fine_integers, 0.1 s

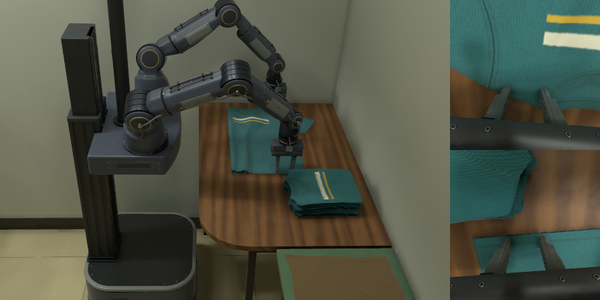R 565 -142 17, 0 0 -100, -100 0 0, 44. L 565 302 17, 0 4 -100, -100 0 0, 44. Base. Camera 253 -1679 1163, 5 82 -57, 100 -4 3
56506,-14178,1743,-22180,22213,17,4355,56457,30189,1652,-21967,22043,452,4441,0,0,0

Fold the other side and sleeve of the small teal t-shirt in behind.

56495,-14155,1369,-22181,22215,21,4355,56446,30213,1369,-21967,22049,454,4441,-1,-10,-2
